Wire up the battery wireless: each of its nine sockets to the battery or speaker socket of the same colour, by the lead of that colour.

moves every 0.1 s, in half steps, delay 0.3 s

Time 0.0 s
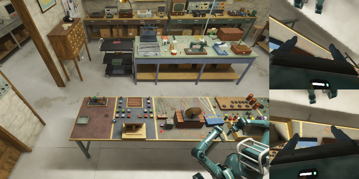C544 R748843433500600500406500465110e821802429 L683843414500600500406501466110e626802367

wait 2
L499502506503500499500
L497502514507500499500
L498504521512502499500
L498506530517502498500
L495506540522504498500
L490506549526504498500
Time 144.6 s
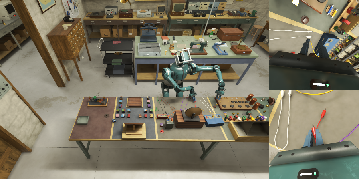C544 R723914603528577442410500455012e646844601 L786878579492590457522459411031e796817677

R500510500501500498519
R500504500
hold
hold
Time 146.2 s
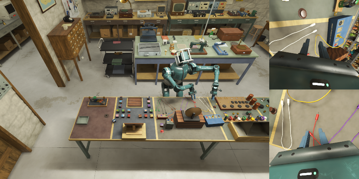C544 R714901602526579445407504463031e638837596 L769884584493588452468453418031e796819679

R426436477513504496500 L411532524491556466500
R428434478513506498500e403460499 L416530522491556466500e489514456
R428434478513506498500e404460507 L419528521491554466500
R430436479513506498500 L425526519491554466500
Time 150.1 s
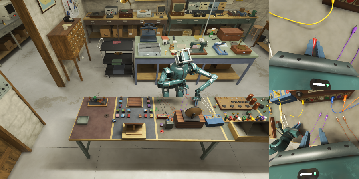C544 R670860590527590465405519476031e582817597 L720910582494580441400500509011e781831646

L494370499481500501500e514450534
L496368500483500502500e508448533
L496372500484500501500e506448532
L496370500486500502500e501448532
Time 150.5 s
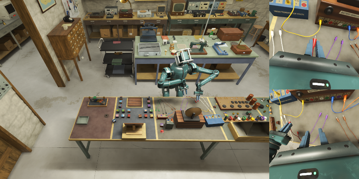C544 R670860590527590465405519476031e582817597 L719882582493570429401500510011e786819654

L493372501487500502500e498448530
L495372502488500501500e494450529
L496372500491500500500e492452525
L496372500493500501500e490454524
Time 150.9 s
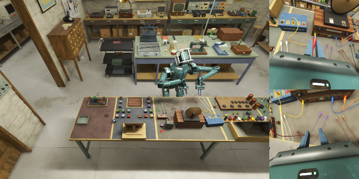C544 R670860590527590465405519476031e582817597 L718853582492561421401500510011e788808662

L495374502493500501500e487456520
L495372502493500501500e485458517
L495372502493500501500e480460512
L495372502493500501500e478458509
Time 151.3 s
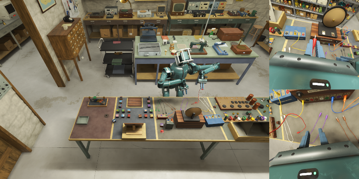C544 R670860590527590465405519476031e582817597 L717825583491555417401500510011e786797668

L495372502494500499500e473458504
L495372502496500500500e469458500
L495374502497500501500e463458497
L496374503497500501500e459456497
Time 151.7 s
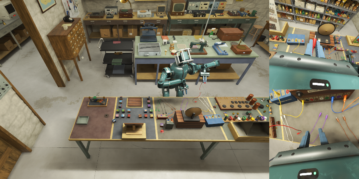C544 R670860590527590465405519476031e582817597 L716797584491551414401499511011e782788671

L496380503e454456494
L497400501
L500424500
L501452498
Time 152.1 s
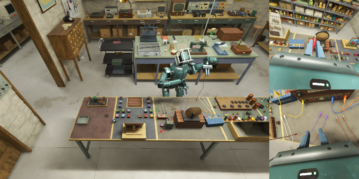C544 R670860590527590465405519476031e582817597 L715768584490549413401500511011e774778670

L501474498
L501490498498500499500
L502496501
hold
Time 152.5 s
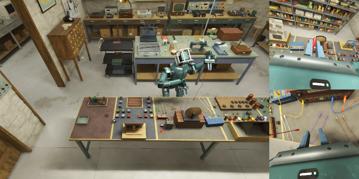C544 R670860590527590465405519476031e582817597 L714751585490549413401499511011e766772668

L500500500
hold
hold
hold
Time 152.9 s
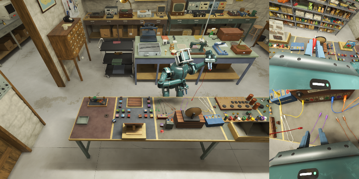C544 R670860590527590465405519476031e582817597 L714750585490548413401500511011e765771668

hold
R502502501509508496500
R502506501519516494500
R504510500530526491500
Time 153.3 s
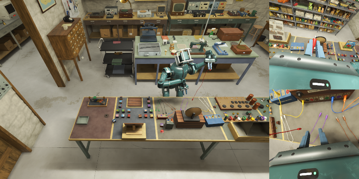C544 R670860590527590465405519476031e582817597 L714750585490548413401500511011e765771668

R509514500539534486500
R512520499543538482500
R513524496545538483500
R517528493545540483500
